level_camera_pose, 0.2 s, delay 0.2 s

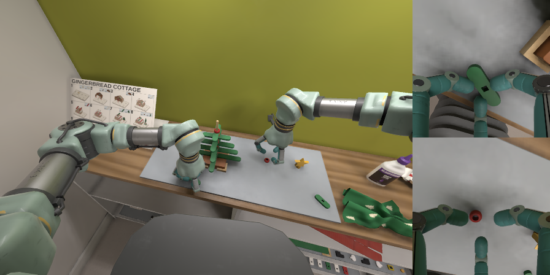R 252 525 407, 0 100 0, 91 0 -42, 37, tips 0 -27 133, 23 13 132, -23 13 133. L -52 560 314, 0 100 0, 64 0 77, 22, tips 0 21 131, 15 -10 130, -15 -10 131. Base. Camera 567, 0 72 69, 100 0 0
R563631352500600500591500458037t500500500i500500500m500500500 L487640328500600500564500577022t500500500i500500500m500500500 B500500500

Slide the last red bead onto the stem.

L487626330498600496543504590005t500494498i495504498m504504497
